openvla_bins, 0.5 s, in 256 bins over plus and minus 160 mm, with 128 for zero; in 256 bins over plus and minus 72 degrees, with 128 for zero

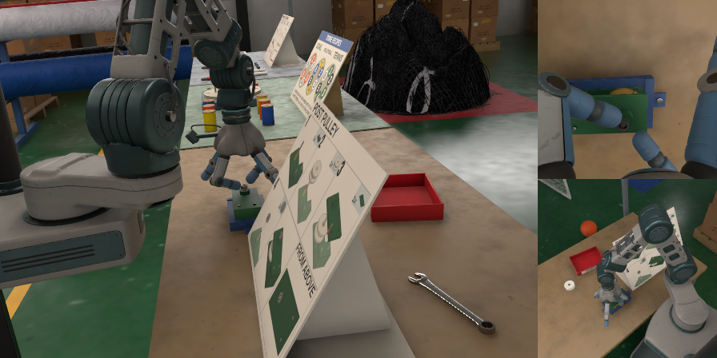R -53 28 1168, 8 93 35, 66 -31 68, 24, tips 0 -22 127, 124 0 138, 0 22 127, -124 0 138. Base. Camera 471, -8 -93 -35

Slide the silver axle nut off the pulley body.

128 128 129 136 226 165 38 128 128 128 128 128 128 128 128 128 128 128 128 128 128 128
